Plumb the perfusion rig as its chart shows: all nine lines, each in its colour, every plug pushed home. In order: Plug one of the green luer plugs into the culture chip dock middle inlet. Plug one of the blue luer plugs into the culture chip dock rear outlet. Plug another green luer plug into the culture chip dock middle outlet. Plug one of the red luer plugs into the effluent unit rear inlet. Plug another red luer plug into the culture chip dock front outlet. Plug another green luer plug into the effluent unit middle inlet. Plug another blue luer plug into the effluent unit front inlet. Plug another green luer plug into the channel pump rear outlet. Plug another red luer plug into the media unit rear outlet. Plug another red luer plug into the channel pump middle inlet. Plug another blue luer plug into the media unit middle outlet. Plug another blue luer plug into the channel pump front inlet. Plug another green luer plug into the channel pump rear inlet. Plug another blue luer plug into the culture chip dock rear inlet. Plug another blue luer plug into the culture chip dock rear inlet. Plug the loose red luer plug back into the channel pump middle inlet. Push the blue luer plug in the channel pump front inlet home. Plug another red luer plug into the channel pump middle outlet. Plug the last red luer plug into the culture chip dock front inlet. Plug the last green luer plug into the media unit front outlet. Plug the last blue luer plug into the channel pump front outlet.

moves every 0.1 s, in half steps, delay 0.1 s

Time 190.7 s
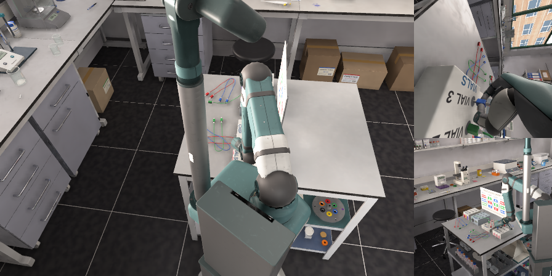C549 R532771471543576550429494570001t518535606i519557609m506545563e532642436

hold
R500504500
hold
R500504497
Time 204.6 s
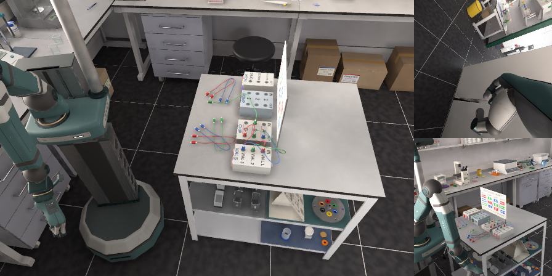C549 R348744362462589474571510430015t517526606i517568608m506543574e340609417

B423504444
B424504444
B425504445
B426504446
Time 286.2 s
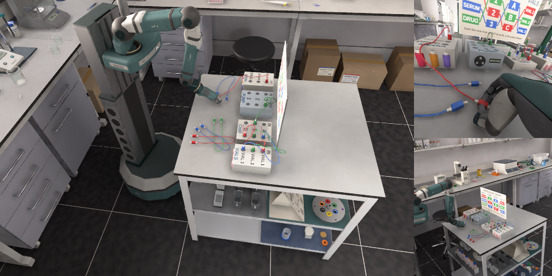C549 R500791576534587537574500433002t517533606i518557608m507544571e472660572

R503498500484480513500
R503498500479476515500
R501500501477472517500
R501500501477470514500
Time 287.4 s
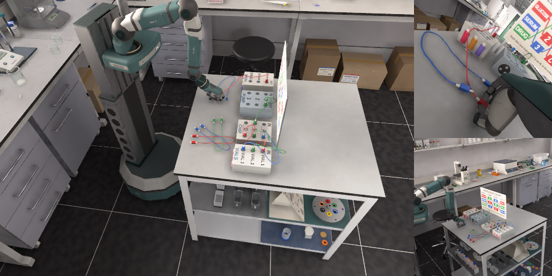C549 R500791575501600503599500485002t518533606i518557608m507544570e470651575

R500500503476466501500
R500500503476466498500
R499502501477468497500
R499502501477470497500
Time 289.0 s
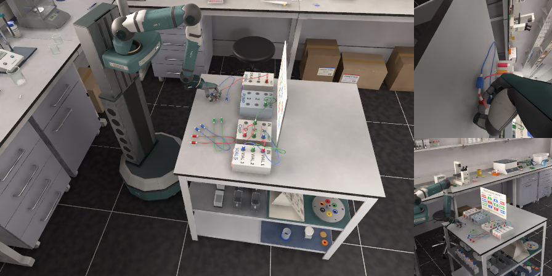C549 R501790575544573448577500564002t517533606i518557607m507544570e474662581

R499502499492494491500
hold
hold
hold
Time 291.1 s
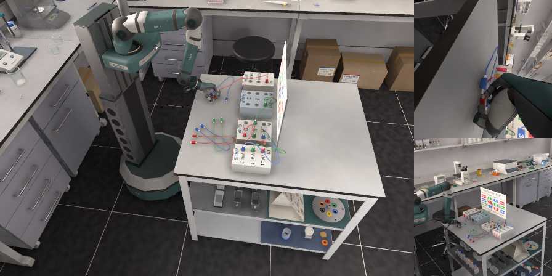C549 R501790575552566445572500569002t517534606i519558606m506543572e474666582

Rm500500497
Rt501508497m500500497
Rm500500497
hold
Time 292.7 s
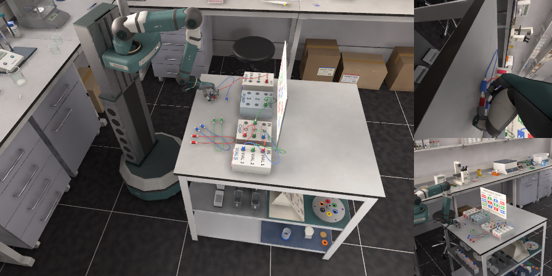C549 R499790577553566446571500570006t517531606i519560607m506544568e474666583

Rt501505500i500496501m500500506
hold
Rt501501499i500501500
Rt501505497i501496497m499500500
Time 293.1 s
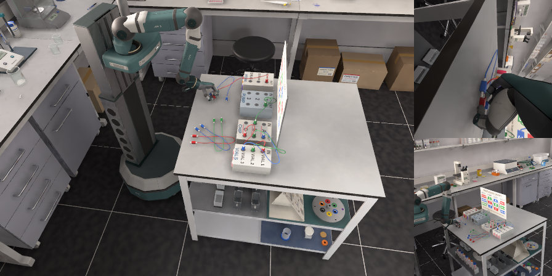C549 R499789577553566446571500570003t517533607i518559608m507543573e474666583

Rt502511493i502490493m500500497
Rt501509495i501491495
Rt501507497i501495498m500500497
Ri501495499m500500497
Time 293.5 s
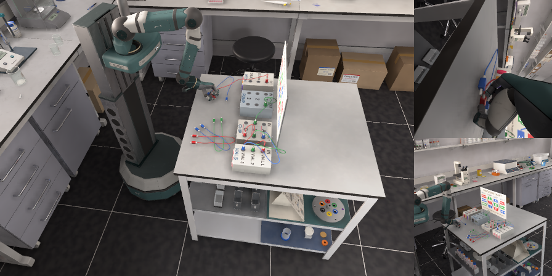C549 R499790577553566446571500570001t517534606i519557606m506543571e474666583

Rm500500497
Rm500500497
hold
Rt501508496i501493497m500500497
R501490499
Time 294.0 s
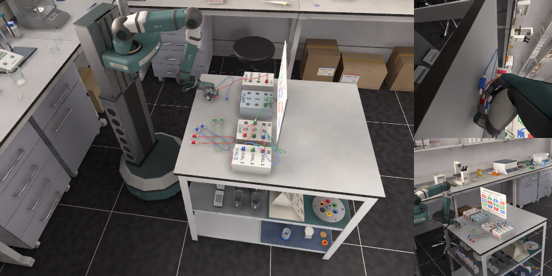C549 R499790577553566446571500570001t517534606i519557607m506543567e474666583

R501478499
R506458497i501494498m500501498
R513440496501502501500
R527426488501504501500
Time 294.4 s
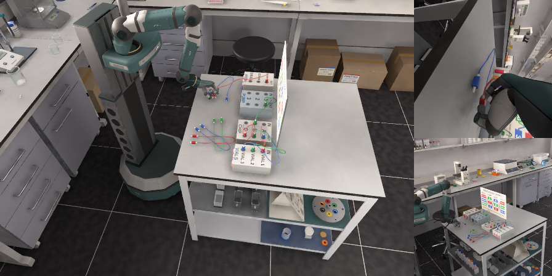C549 R500785577553566446572500570001t517534606i519557607m506544564e474662583

R541418482501506501500
R558420474501506501500
R571430467501508501500
R585444461501510501500
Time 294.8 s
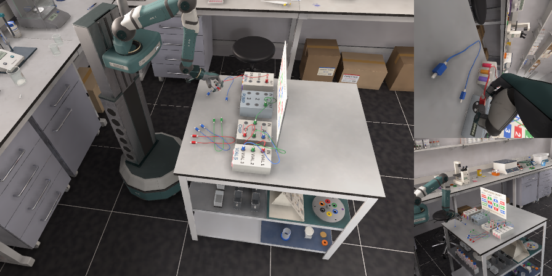C549 R508769574550567445574500567001t517534607i519557607m506545563e468643581

R591458459501510501500
R597474456501508501500
R598488457501508501500t502510495i501492496
R595504457501508501500t502511494i501491495
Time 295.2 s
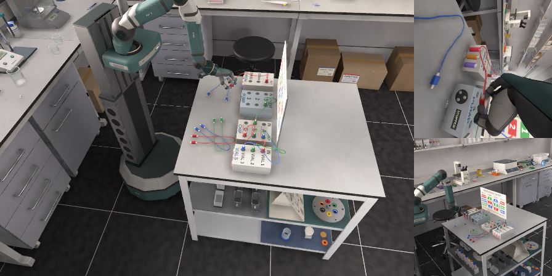C549 R526760565546568443578500563001t517534607i519557607m506545563e464635577

R588518461501506501500t502513492i502489494
R571530470501506501500t502515491i502488493
R553536479t502516490i502487492
R533536488501502499500t503517490i499486492
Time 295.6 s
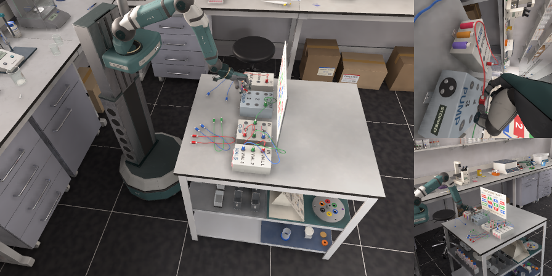C549 R544763557542569441581500559001t517534606i523556607m506545563e467642573

R518534493t503518490
R509526497i502485491
R503518500500500500500t503514492i503488494m500501499
R501508501t502510494i501492496
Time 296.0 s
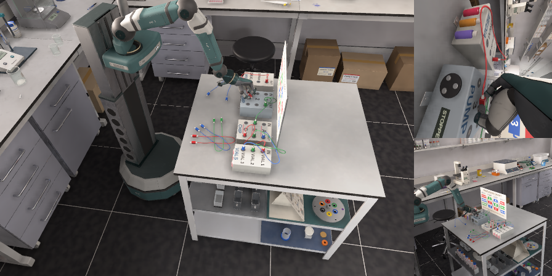C549 R549770555542569441582500558001t517535607i519557608m506545563e470650572

Rt502509495i501493497
hold
hold
Rt501505498i501496499
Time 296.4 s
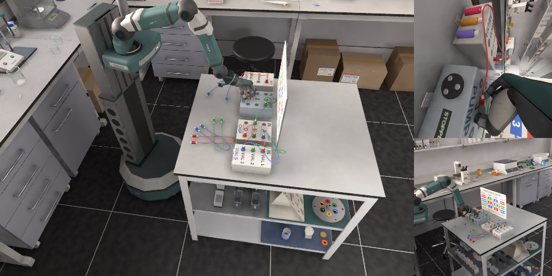C549 R550771555542569441582500558002t517534607i518557608m506545562e470651572

Rt500501500i500499500
Rt500498500i500502500
Rt500496500i499504500
hold
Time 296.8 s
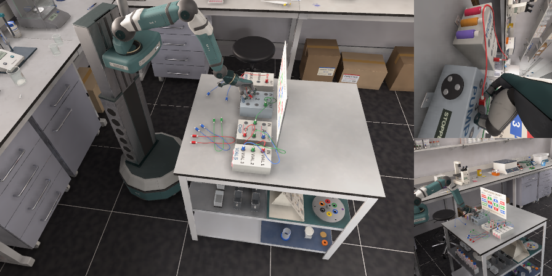C549 R549771555542569441582500558003t516533607i518557608m506545562e470651572

hold
Ri500502500
Rt501499500
R497500503
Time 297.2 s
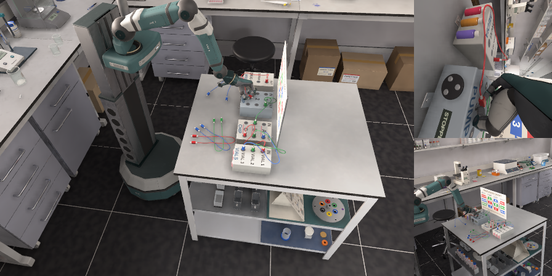C549 R549771555542569441582500558008t516530607i518561608m506545562e470651572

R491500511500498500500
R491500514
R494500508
hold
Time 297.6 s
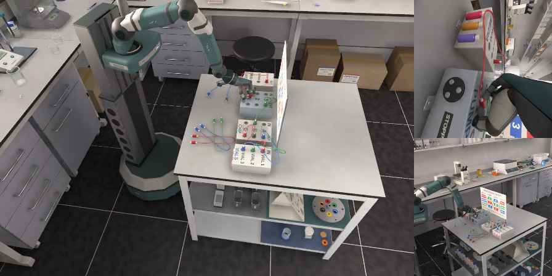C549 R548771557542569442581500559009t517530607i518562608m506545562e470650573

Ri500499500
Rt501505499i500495500m500498512
hold
Ri501495500
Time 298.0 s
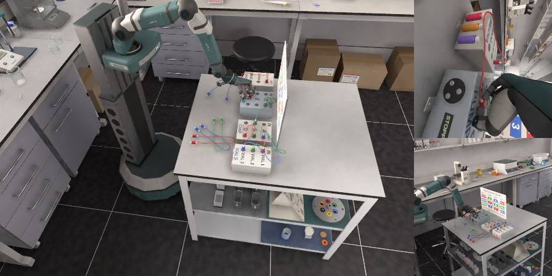C549 R548771557542569442581500559007t517530607i518560608m506544565e470650573

Rt500499500i500499500
Rt500504498i501494497m500500499
Rt501511494i502489493m500500497
Rt502516491i503485490m500500497
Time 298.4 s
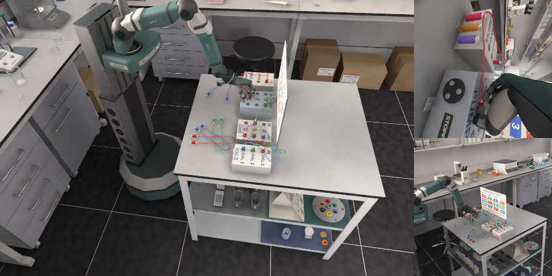C549 R548771557542569442581500559002t517533606i518557608m506543574e470650573

Rt501511495i502489493m500500497
Rt501506497i502492495m500500497
Rt500505497i501494496m500500497
Rm500500497
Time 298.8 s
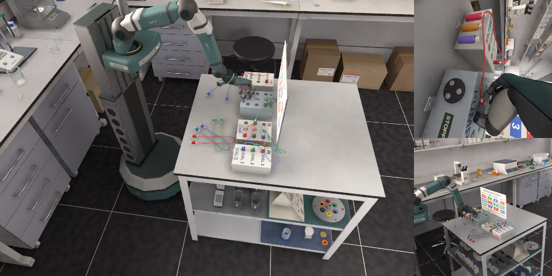C549 R548771557542569442581500559001t518534606i518557608m507543569e470650573

Rm500500497
R501494501503502500500m500500497
R503484500504504499500
R503476500511508497500t500504498m500501498
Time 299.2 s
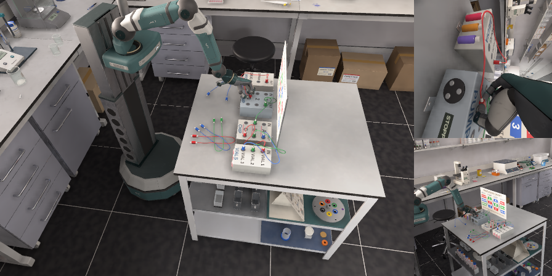C549 R548771557542570442581499558001t518534605i518557608m507543566e470650573

R503472500518514496500
R504474499524518496500
R504480499528520495500
R503484500531522495500
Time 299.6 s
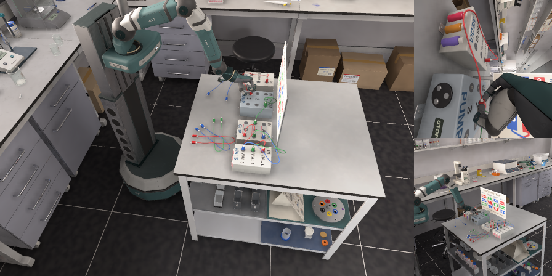C549 R549766558539576447586491550001t518534606i518557608m507544564e469646573

R503486500531522495500
R506486500530522493500
R506486500530522493500
R506486500530522493500
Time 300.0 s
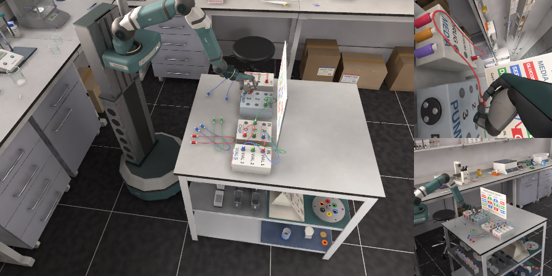C549 R549763558535585461592476530001t518534606i518557608m507544564e467643572

R504486501531522495500
R504488501531522495500
R506488500530520493500
R507488502530520493500
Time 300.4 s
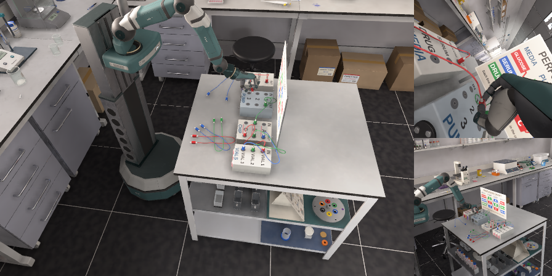C549 R550760559533591474594469512001t518534606i518557608m507544564e467642572

R507490502531520492500
R508490503531520492500
R507492504533520493500
R507492504533520493500
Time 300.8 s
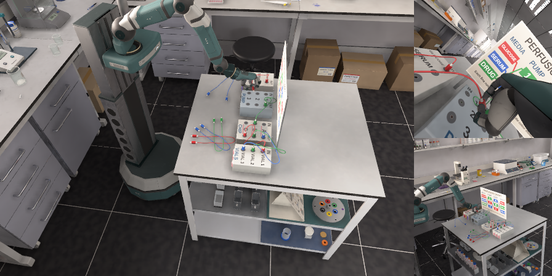C549 R552758560535593490593464490001t518534606i518557608m507544564e466641571

R508496503533520493500
R510498504530520493500
R510498504530520493500
R508498506531520492500
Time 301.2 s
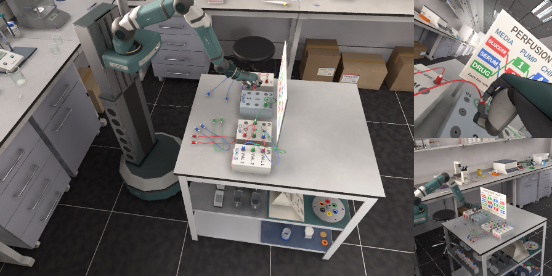C549 R554757562539592506588465468001t518534606i518557608m507544564e467642571

R508502506533520493500
R508504506533520493500
R507506504531518492500i502493495m500501499
R507508504531518492500
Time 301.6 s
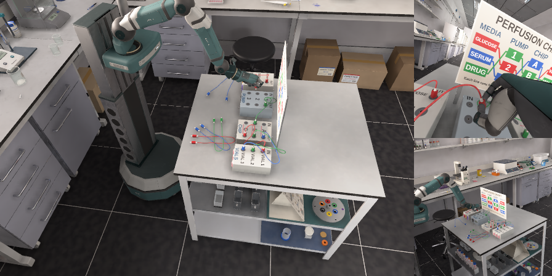C549 R556757563545587521580470449001t518534606i518557608m507544564e467644571

R507508504533518493500
R506510503533520493500
R506512503533518493500
R504514501533518493500
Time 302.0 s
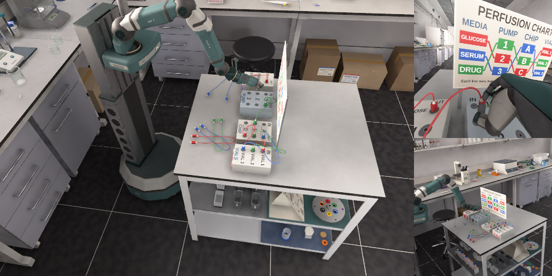C549 R558759565554576535570482430002t518534605i519557607m507545563e469648571

R501516501530518493500
R503518500528516495500
R503520500524514496500
R501518501516510496500
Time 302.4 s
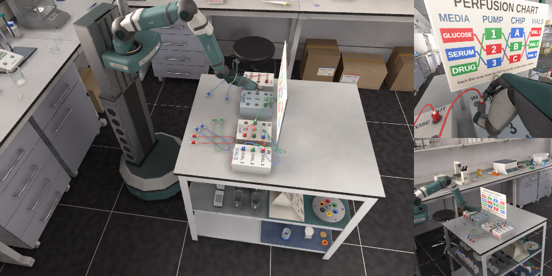C549 R559762566561567542561494421002t518534605i519557607m507545563e470651571

R500514500509504497500
R500508500
hold
R500500500500500500500
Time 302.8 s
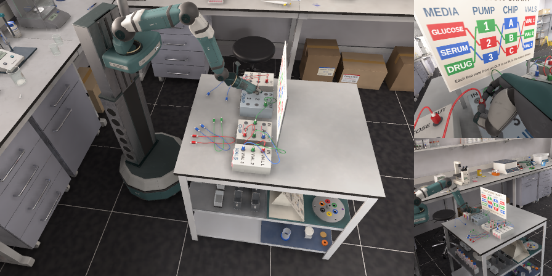C549 R559765566564562545557500418002t518534605i519557607m507545563e471654571

hold
R500502500
R500508500500500503500
R500516500
R500518500500500503500
R500514500
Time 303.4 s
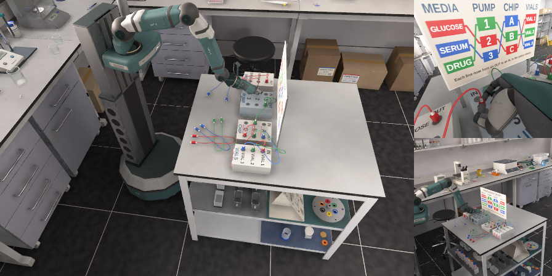C549 R559766566563563545557500418002t518534605i519557607m507545563e471656571

R501506499
R500504500t501505499i501491496
R499504504t501507498i501489495
R498504507t501506498i501490495
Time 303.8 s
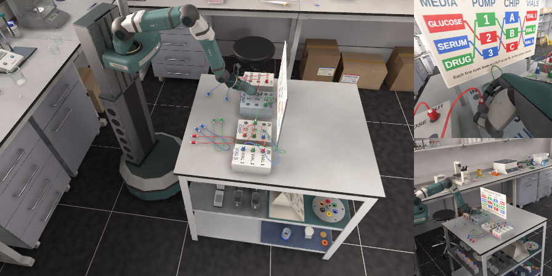C549 R560768566563563545557501418002t518534606i520557607m507545563e472657571

R494504503t501509496i501489493
R492504500t501510495i502487492
R493506496t501512494i503486491
R499506493t502513494i504484490
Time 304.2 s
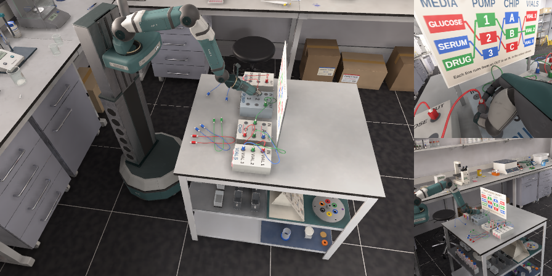C549 R559768566563563545557500418002t518534606i518557608m507545563e472657571

R506504497t502515493i503483489
R507504502
R503504506t501515492
R497506506
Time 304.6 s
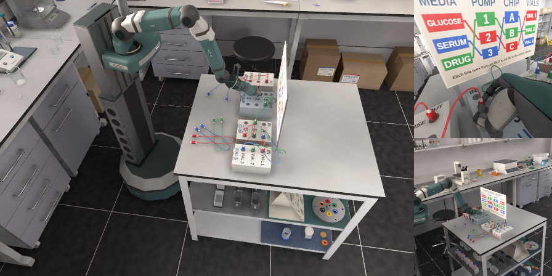C549 R560768566563564544557501418002t518534606i518557608m507545563e472658571

R496510504
R496512501
R496512501
hold
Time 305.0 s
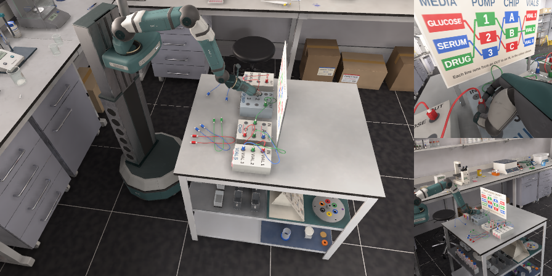C549 R560769566563563545557500418002t518534606i518557608m507545563e472658571

hold
hold
R497514503
R497516503
